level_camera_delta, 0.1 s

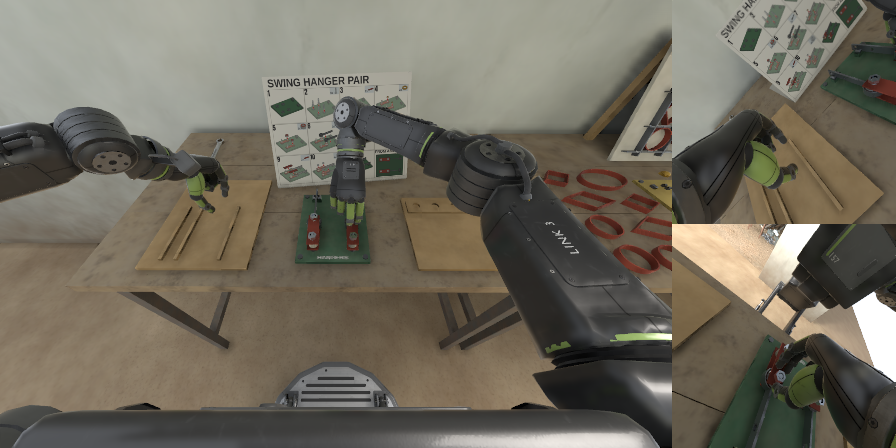R 42 412 375, -3 100 -4, -3 -4 -100, 22, tips 15 28 124, 24 65 125, 6 65 125, -10 40 66, -21 39 60. L -266 351 366, 0 100 0, -26 0 -97, 22, tips 15 -21 124, 15 -72 125, 7 -44 74, -10 -40 66, -21 -39 59. Base. Head 0 50. Camera 464, 0 77 64, 100 0 0

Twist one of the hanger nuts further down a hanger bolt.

R500500501502465498496t500504500i500496500m500495500r500500499l500500500 L500500500500500500499t500500500i500500500m500500500r500500500l500500500 B500500500
